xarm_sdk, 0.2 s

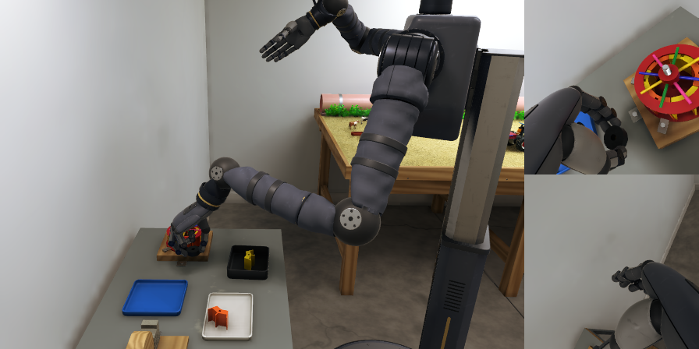R 500 -78 1360, 44 77 -47, 68 -62 -38, 96, tips 15 -12 123, 21 106 124, 4 106 125, -13 107 122, -28 104 102. L 492 385 912, -10 -6 -99, -87 -47 12, 24, tips 15 -28 124, 23 -67 125, 6 -68 125, -10 -40 60, -21 -40 55. Camera -30 1127 1468, 39 -84 -37, -91 -42 2
right.set_servo_cartesian([500.3, -77.9, 1359.7, -141.2, -52.6, 15.0])
right.set_gripper_position(850)
right.move_thumb(14.9, -12.0, 123.1)
right.move_index(21.1, 105.6, 124.2)
right.move_middle(3.9, 106.3, 125.3)
right.move_ring(-12.6, 106.7, 121.6)
right.move_little(-28.2, 104.4, 102.2)
left.set_servo_cartesian([492.2, 385.2, 912.4, 173.3, -0.3, -61.7])
left.set_gripper_position(213)
left.move_thumb(15.4, -28.5, 123.9)
left.move_index(23.5, -67.1, 125.4)
left.move_middle(6.3, -68.0, 125.1)
left.move_ring(-9.7, -40.1, 59.7)
left.move_little(-21.2, -39.6, 54.5)

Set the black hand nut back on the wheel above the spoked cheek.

right.set_servo_cartesian([501.2, -78.8, 1359.3, -141.1, -52.6, 14.9])
left.set_servo_cartesian([510.5, 367.1, 928.8, 173.3, 0.0, -39.7])
left.set_gripper_position(85)
left.move_thumb(15.5, -40.6, 120.8)
left.move_index(22.6, -61.5, 123.7)
left.move_middle(6.2, -61.1, 123.0)
left.move_ring(-9.7, -40.7, 57.9)
left.move_little(-21.2, -40.5, 52.8)
